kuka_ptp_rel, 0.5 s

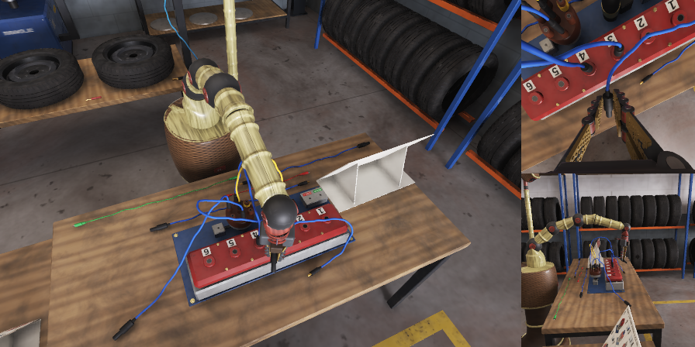R joints 4 51 12 43 3 80 26, 805 -39 200, -11 7 -99, 51 86 0, 20. Torso joints 222. Base. Camera 1162 -283 1059, -58 31 -75, 46 89 1

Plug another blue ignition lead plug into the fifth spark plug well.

PTP_REL {A1 -0.01, A2 0.09, A3 -0.04, A4 -0.09, A5 0.00, A6 0.05, A7 0.01}
GRIP(0.2)
SET_base({forward -11.3, left -129.8, turn_left 0.01})
